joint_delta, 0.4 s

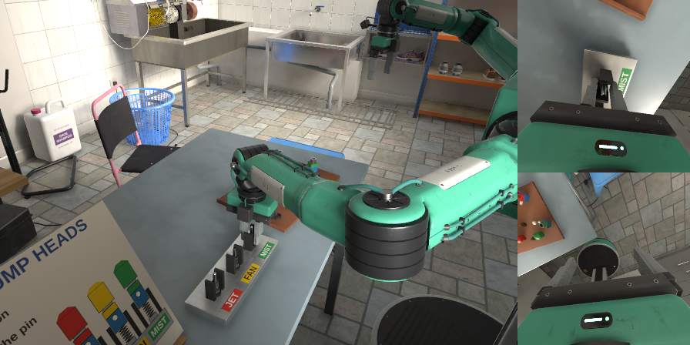R joints 113 39 -90 101 -70 100 -116, 549 -171 317, 0 0 -100, 0 -100 0, 110. L joints 98 81 -109 104 89 -78 -51, 496 520 54, 1 -1 -100, -96 -28 -1, 24. Torso joints 550. Camera 30 1045 642, 56 -66 -50, -75 -66 3

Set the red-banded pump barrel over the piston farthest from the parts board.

L502501503501502495499501
